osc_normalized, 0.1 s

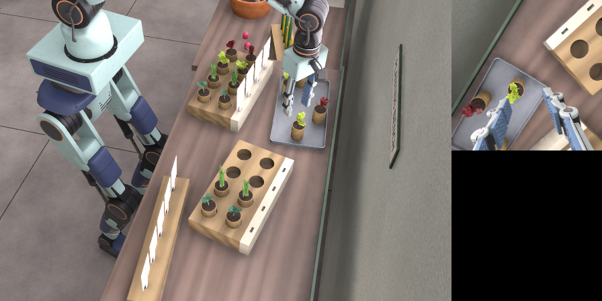R 631 60 163, 0 -1 -100, -51 -86 1, 52. Camera 823 -858 1091, -25 58 -77, 92 40 0

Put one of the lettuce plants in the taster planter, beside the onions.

[0.011, 0.025, -0.061, 0.000, 0.000, 0.000, 0.25]
